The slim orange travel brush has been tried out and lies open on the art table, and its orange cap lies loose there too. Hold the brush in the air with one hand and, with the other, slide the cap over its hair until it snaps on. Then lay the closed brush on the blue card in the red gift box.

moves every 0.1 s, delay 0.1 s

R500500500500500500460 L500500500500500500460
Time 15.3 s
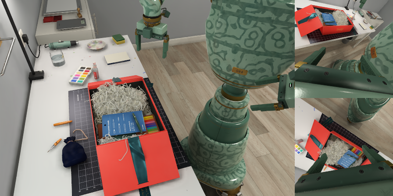C541 R505617455499600500587501451110e486554524 L596626398429556543538479590110e706603385

R496502499500497501460 L501499498502499499460
R489505497501491501460 L502497494506496498460
R479510493501483502466 L504496488512493497466
R468515489501474504500 L505495482518490496500
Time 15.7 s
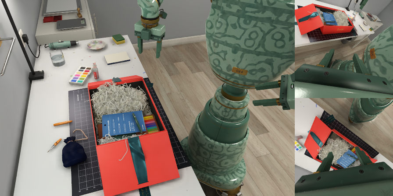C541 R503618455498600501590502457069e485555524 L596625397429555544536475590059e706603385

R460518487502468506500 L506493478522487495500
R457521486502465506500 L506492475525486494500
R456521485502464506500 L507492475525486493500
R456521485502464506500 L507492475525486493500
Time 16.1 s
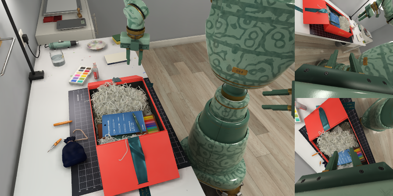C541 R485627449491600501599509507036e484565520 L599622387424545547514441580036e709602386

R455521484502464507500 L507492474525485494500
R456520484502465507500 L506493474524485494500
R458519485502466507500 L506493475523486494500
R463517486501470506500 L506494478521488495500
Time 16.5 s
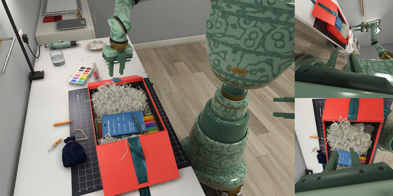C541 R466637442483598498581515556036e484576515 L602619375418536544492416553036e710601387

R473512489501478505500 L505495483517491496500
R484506494500487503500 L503497490510494497500
R492502497500493502500 L501498495505497499500
R497501499 L500499498502498500500
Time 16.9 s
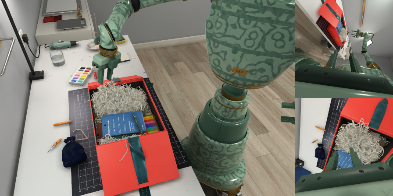C541 R456641439479598495561517577036e485583512 L604617369414531541482407533036e711600387

R498500499500499501500 L500499499501499500500
R499500499
R499500500499499500500 L500500500500500499500
L500500500
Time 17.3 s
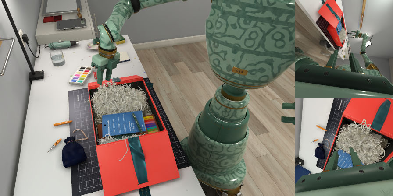C541 R455642438478597494560518578036e485584511 L604617368414531541481407531036e711601387

R500500500500500500500 L501499500500500500500
hold
L500500500
R500499501
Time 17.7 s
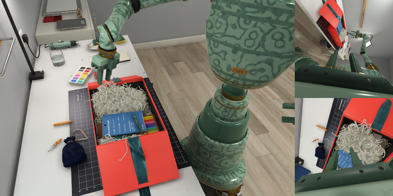C541 R455642438479597494559518578036e485584511 L604617368414531540481407530036e711600387

L500499501
Re500502500 Le500504501
Re499503500 Le500506500
Re498503500 Le501505498
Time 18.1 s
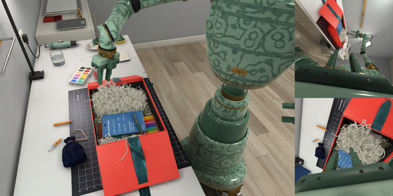C541 R455642438479597494559518578036e485584512 L604617368414531540481407531036e711601387

R500498500e498502501 Le502504497
Re498503501 Le502505497
Re498504501 Le502506497
Re497504501 Le502507497
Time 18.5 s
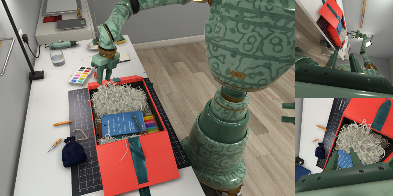C541 R455641438478597494559518578036e484585512 L604617368414531540481407531036e711603386

Re497504501 L500499500e502508496
Re497505501 Le502509496
Re497505501 Le502509496
Re497506501 Le502510495
